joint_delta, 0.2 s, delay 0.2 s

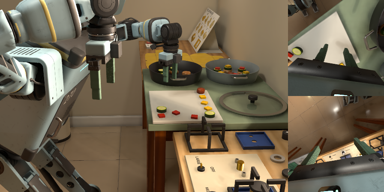R joints 28 119 33 116 -49 102 -140, 339 -365 311, 0 0 -100, 0 100 0, 110. L joints 116 75 -79 121 94 -98 16, 416 368 96, 0 0 -100, 51 86 0, 50. Torso joints 381. Base. Camera 606 -1213 629, -18 91 -36, 98 19 0

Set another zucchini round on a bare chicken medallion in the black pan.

R499499499501499499500500 L510364483550503507685500 B500500500
